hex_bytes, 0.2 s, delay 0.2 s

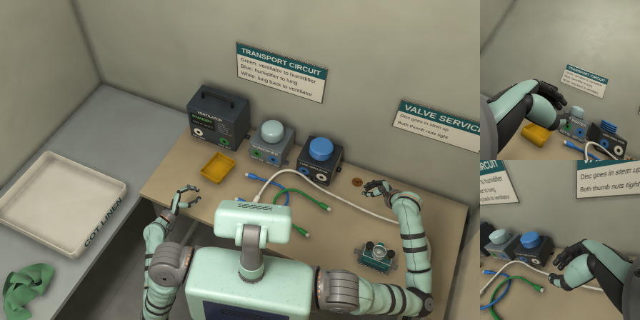R 400 1319 855, -70 65 29, 51 17 84, 15, tips 13 27 103, 20 54 104, 5 55 104. L -195 1395 897, 95 8 31, 24 45 -86, 15, tips 13 -27 103, 20 -54 104, 5 -55 104. Base. Camera 1569, -2 80 60, 100 3 0

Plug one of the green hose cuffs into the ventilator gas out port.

803802804800800800B8680080080080080080080080080081E81DA606997767E6B84800800800800800800800800800800800800
